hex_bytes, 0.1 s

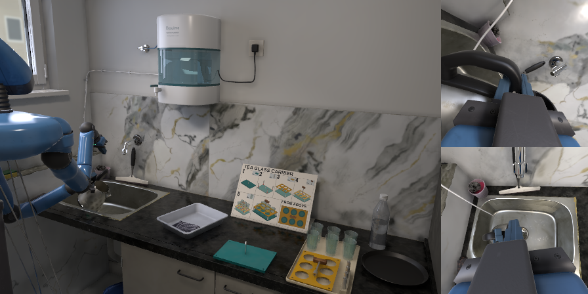R -691 522 1995, 15 75 65, 98 0 -22, 0. L -781 693 2032, 22 0 98, 59 -80 -13, 23. Base. Camera 810, 0 23 97, 100 -2 0

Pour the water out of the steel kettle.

800800800800800800FEF84E7B37FD8137F48C1FFF800800800
